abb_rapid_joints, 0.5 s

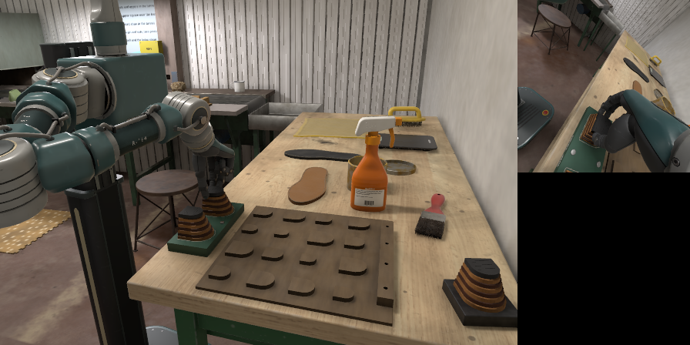R joints 74 55 -77 136 94 -61 -19, 316 -23 975, 1 0 -100, -12 99 0, 36, tips 16 20 124, 24 71 125, 7 71 125, -10 43 56, -22 42 51. Torso joints 694. Camera 781 -703 1314, -42 84 -35, 90 44 -3
MoveAbsJ [73.8,54.8,-77.4,136.3,93.9,-61.1,-19.3], vmax, fine, tool0;
g_MoveTo 35.7;
Set_thumb [15.6,20.5,124.5];
Set_index [23.9,71.0,125.4];
Set_middle [6.9,71.3,125.1];
Set_ring [-10.2,42.6,56.3];
Set_little [-21.9,41.5,50.9];
Set_torso [694.0];

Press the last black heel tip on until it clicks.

MoveAbsJ [73.8,54.8,-77.5,136.3,93.8,-61.1,-19.3], vmax, fine, tool0;
g_MoveTo 47.5;
Set_thumb [15.4,15.1,124.5];
Set_index [24.0,78.0,125.5];
Set_middle [6.9,77.3,125.2];
Set_ring [-10.1,40.9,60.3];
Set_little [-21.9,40.5,53.9];
